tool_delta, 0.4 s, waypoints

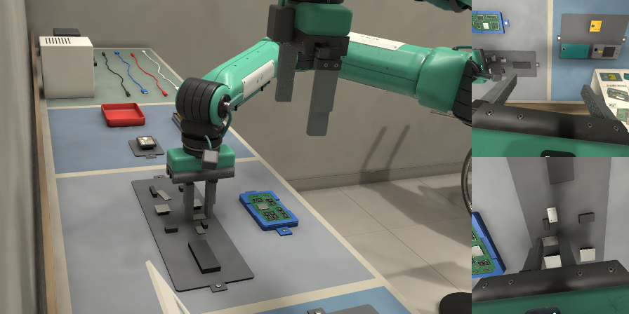R -31 452 774, 1 100 -1, -93 1 -37, 26. L 89 172 554, 0 100 0, 21 0 -98, 110. Camera 469, 3 40 92, 100 -8 0

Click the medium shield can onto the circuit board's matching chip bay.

R500495483500500492496 L500500500
